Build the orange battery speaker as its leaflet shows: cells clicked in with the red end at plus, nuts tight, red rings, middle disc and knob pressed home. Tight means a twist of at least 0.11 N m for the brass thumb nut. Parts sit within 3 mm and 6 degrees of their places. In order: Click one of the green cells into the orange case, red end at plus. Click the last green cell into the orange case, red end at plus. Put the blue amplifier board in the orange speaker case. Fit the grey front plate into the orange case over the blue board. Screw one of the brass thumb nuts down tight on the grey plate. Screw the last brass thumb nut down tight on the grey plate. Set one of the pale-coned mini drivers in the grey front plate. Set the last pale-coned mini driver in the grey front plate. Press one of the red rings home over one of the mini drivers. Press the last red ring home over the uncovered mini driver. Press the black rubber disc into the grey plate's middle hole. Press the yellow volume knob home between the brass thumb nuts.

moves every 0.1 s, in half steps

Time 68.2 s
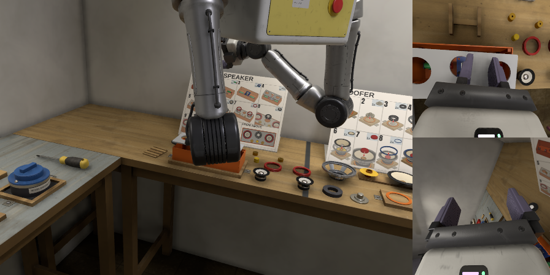C522 R510540563413521544540583538094e612570506 L524607513528574561591500458032e511562404

L498500499
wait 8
L502500501
L503500505
L505502510499498502500
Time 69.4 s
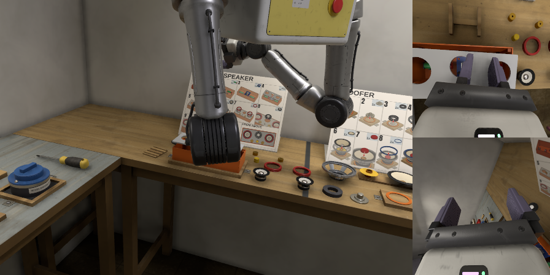C522 R510540563413521544540583538094e612570506 L524607513528574561591500458032e511562404

L504502511
L504502511500498500500
L505502510500498500500
L503504508500498500500
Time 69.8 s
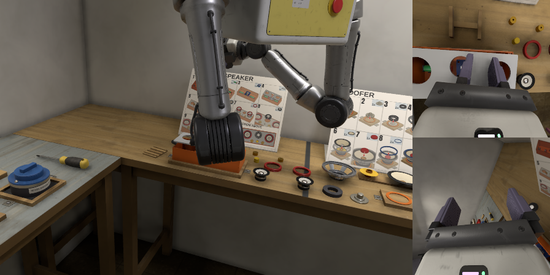C522 R510540563413521544540583538094e612570506 L525608515527574561591500459032e514563406

L505506507500498500500
L502506504
L500508503
L499512502
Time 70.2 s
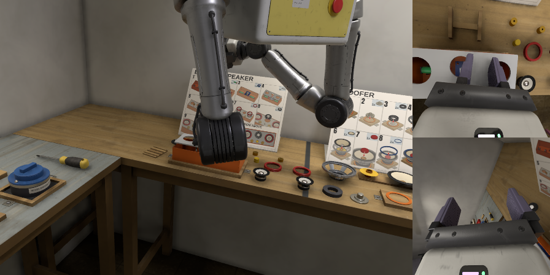C522 R510540563413521544540583538094e612570506 L525609516526574561592500460032e515563407

L500512500
L500510500
L500510500
L500512500
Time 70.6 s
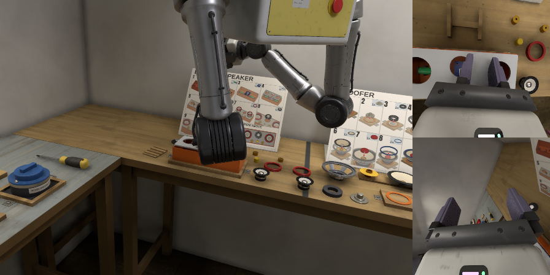C522 R510540563413521544540583538094e612570506 L525611516526574561592500460032e514563408

L500512500
L498510499
L500510497
L500512497
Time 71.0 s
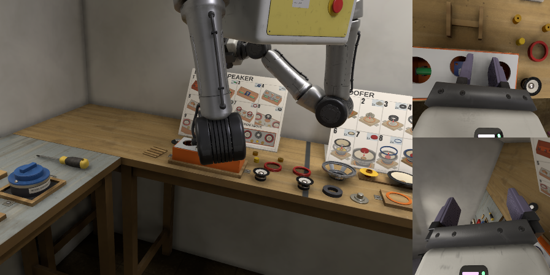C522 R510540563413521544540583538094e612570506 L525613516526574562592501460032e514563408

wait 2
L500508497
L500502497
L500498497e494502500
L500494497
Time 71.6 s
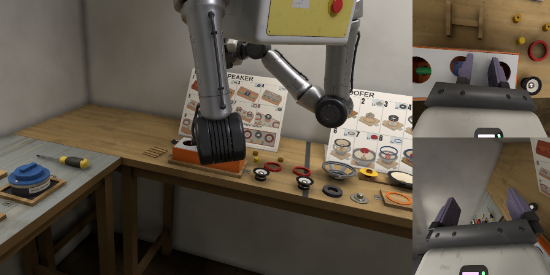C522 R510541563413521544540583538094e612571506 L525613516526574562592501460032e514563407

hold
hold
L501504498
L501508498
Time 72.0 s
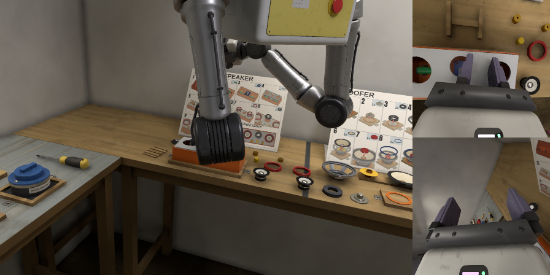C522 R510540563413521544540583538094e612571506 L525613516526574561592500460032e514563407

L500510497
L500508497
L500506497
hold
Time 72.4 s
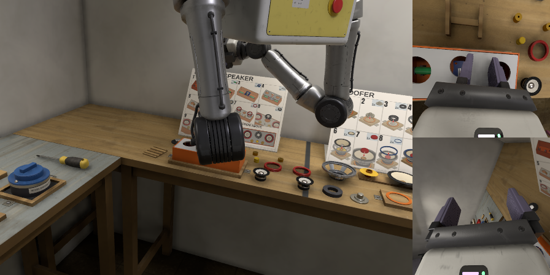C522 R510540563413521544540583538094e612570506 L525614516526574561592500461032e514563408

hold
L501502498500500500512
L500500500
hold
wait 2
